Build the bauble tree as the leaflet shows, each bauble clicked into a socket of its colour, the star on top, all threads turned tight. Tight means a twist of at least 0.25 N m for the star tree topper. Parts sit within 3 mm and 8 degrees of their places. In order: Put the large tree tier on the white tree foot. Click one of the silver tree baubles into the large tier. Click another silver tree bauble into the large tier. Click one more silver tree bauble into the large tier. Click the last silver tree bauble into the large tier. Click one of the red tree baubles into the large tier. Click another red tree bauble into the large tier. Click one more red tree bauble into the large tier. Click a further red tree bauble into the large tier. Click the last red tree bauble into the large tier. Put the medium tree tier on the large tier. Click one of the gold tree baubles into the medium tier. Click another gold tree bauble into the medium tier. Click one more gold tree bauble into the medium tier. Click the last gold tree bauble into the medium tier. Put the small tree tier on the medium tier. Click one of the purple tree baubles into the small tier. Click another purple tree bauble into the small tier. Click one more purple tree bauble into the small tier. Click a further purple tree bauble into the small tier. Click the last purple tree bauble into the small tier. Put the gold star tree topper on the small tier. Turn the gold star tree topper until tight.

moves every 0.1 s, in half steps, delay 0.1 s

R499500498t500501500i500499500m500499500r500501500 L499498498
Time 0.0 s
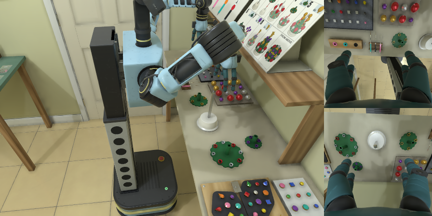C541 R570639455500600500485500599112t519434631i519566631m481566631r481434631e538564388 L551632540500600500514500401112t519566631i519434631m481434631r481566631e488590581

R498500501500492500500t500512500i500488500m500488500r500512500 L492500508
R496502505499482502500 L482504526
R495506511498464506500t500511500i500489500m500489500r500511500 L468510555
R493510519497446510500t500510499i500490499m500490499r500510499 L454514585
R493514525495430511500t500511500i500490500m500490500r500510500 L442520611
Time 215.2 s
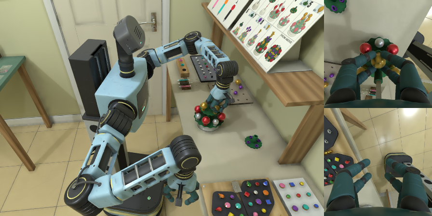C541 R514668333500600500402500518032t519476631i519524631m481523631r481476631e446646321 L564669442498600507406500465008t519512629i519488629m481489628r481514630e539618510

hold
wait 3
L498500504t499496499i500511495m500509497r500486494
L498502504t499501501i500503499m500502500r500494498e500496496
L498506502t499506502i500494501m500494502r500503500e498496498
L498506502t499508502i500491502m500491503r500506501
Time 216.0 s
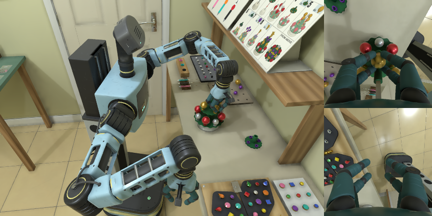C541 R514668333500600500402500518032t519476631i519524631m481523631r481476631e446646321 L564669442498600507406500466008t519513629i519488630m481489628r481514630e539618510

Lt499508502i500491502m500490503r500507501
L498498502t499506501i500492501m500492502r500506501
L498480502t500502500i500497500m500497500r500503500
L500460504500496500500
L508446508498472498500t500499500i500501500r500499500
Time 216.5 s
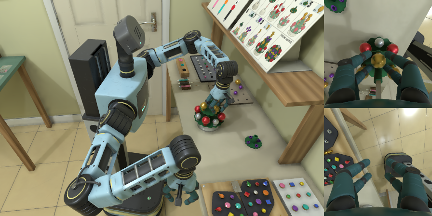C541 R514668333500600500402500518032t519476631i519524631m481523631r481476631e446646321 L564669442498600507406500466028t518522631i519478631m481479631r481521631e539617510

L517444513496444498500t500499500m500501500
L525454521492412494500
L529466529492392494500
L530478535494380492500e487480529
L528486539496376492500e485478529
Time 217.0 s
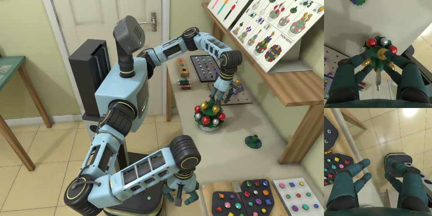C541 R514668333500600500402500518032t519476631i519524631m481523631r481476631e446646321 L567659444498600503427500432026t518521631i519479631m481479631r481521631e537614512

L524492541498374494500e483478529
L522496545498374494500
L518502549500372496500
L514506555500374498500
L509512562500374500500
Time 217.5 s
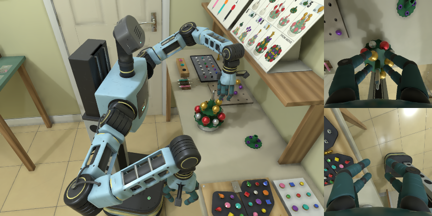C541 R514668333500600500402500518032t519476631i519524631m481523631r481476631e446646321 L573658452501600500506500400026t518521631i519479631m481480631r481520631e534610518

L505516566500374502500e482490543
L501524572498374504500e478494551
L501528578494372504500e475498559
L500534586490374506500e471506571
L500538594488374505500
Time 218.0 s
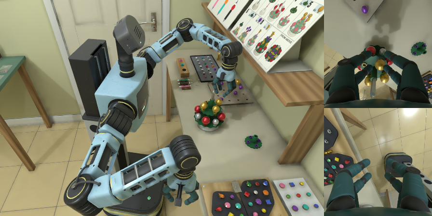C541 R514668333500600500402500518032t519476631i519524631m481523631r481476631e446646321 L574661465500600499581500441026t518521631i519479631m481480631r481520631e530608528

L502542600484374505500
L507548606482374501500
L517554615478376497500e449560606
L529558623474380493500e445584608
L548562628473388487500e444590596
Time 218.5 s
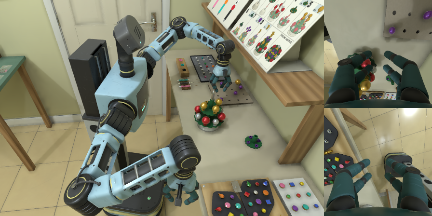C541 R514668333500600500402500518032t519476631i519524631m481523631r481476631e446646321 L576670485504599489597499525026t518521631i519479631m481480631r481520631e522613547

L566560627473398481500e447588578
L583556625477412479500e460574554
L595550620481424477500e473552533
L605542618487436479500
L611534615491444480500
